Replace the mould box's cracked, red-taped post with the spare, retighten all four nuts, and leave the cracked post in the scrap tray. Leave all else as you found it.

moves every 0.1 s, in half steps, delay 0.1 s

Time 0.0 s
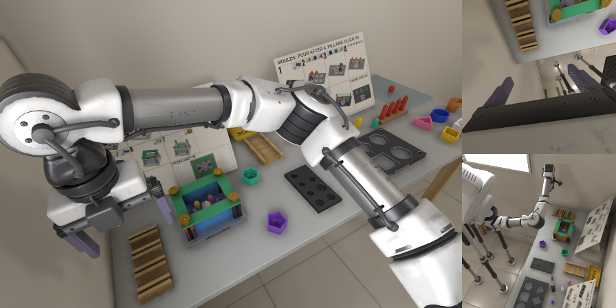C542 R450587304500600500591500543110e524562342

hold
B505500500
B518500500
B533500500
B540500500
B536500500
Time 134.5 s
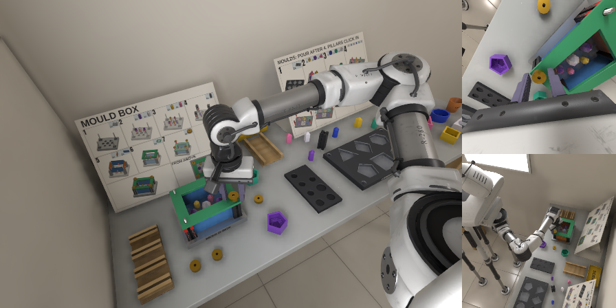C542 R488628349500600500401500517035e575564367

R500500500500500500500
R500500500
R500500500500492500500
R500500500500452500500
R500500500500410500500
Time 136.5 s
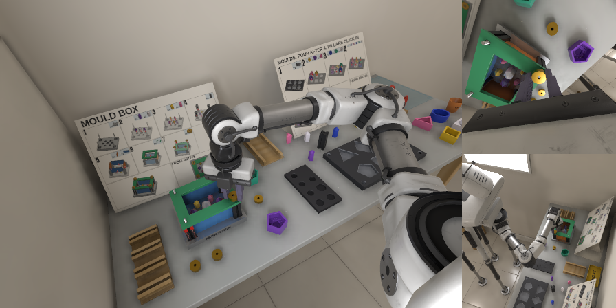C542 R488627349500600500598500481026e574581371

R500498500500384500500e498496499
R500496500500384500500e500484497
R501494498500384500500
R500494500500386500500
R500496500500394500500
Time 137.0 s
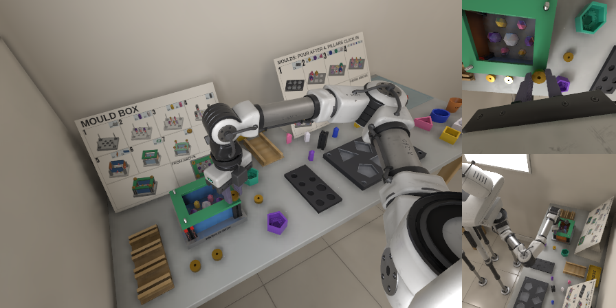C542 R488627349500600500564500577026e574581371

R500498500501432498500
R500498500501474498500
hold
hold
R500488500500504500500e500480497
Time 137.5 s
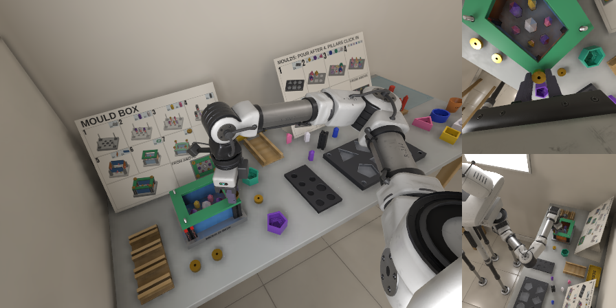C542 R488626349500600500518500598026e573584372

R500476497500510500500e502458494
R499460492500520500500e507438491
R500452480499532502500e501442488
R502462456499552502500
R504482434500574500500e487466494
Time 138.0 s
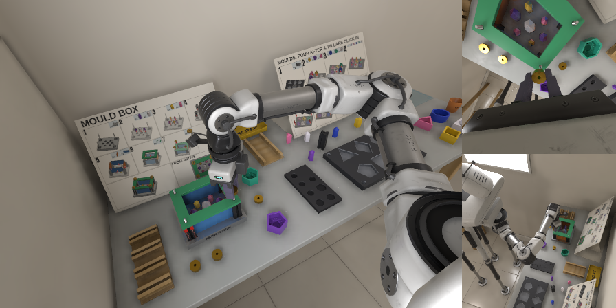C542 R488618347500600500532500595026e573573370

R503506426500592500500e482466494
R501530427500604500500e482464494
R502554446500606500500
R502568468499600502500
R500566487499580502500
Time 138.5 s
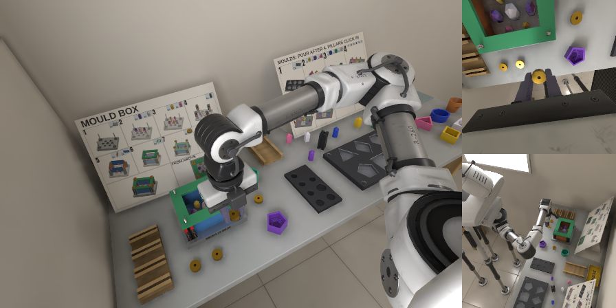C542 R488622330500600501592499539026e569563368

R500554497499556502500
R500542500499530502500
R502536501500514500500
R502546501
R500558500
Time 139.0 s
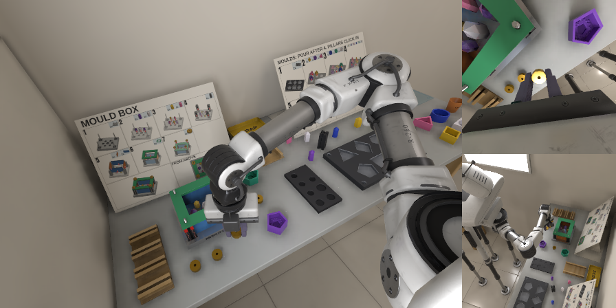C542 R488637328500600500600500494026e567564368

R498554499
R500542500
R500530500
R500522500
R500512500
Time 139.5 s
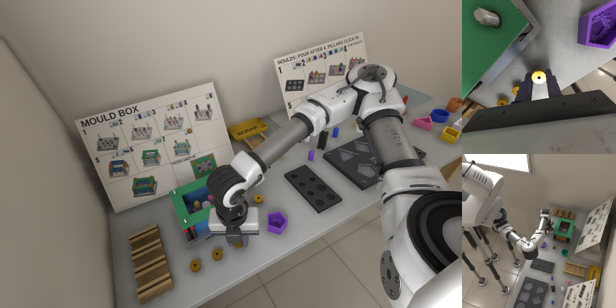C542 R488649328500600500600500494026e565570370

hold
hold
R500502500500500500519
hold
hold
hold
